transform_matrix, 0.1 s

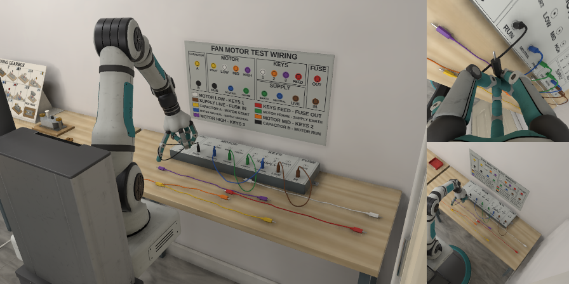R 558 141 124, 15 -20 -97, -17 -97 18, 0, tips 0 -4 133, 10 -3 148, 5 4 136, -6 4 137, -111 -36 130. Base. Camera -489 -626 814, 75 47 -46, 51 -86 -5
matrix: 0.974 -0.166 0.153 0.558 -0.133 -0.970 -0.203 0.141 0.182 0.178 -0.967 0.124; gripper: 0.000; thumb: 0.000 -0.004 0.133; index: 0.010 -0.003 0.148; middle: 0.005 0.004 0.136; ring: -0.006 0.004 0.137; little: -0.111 -0.036 0.130
base: 0.000 0.000 0.000

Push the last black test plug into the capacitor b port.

matrix: 0.969 0.093 0.228 0.569 0.161 -0.941 -0.299 0.154 0.187 0.326 -0.927 0.132; gripper: 0.011; thumb: 0.000 0.012 0.116; index: -0.005 -0.001 0.139; middle: -0.008 -0.011 0.119; ring: 0.009 -0.012 0.118; little: -0.112 -0.036 0.129
base: 0.000 0.000 0.001
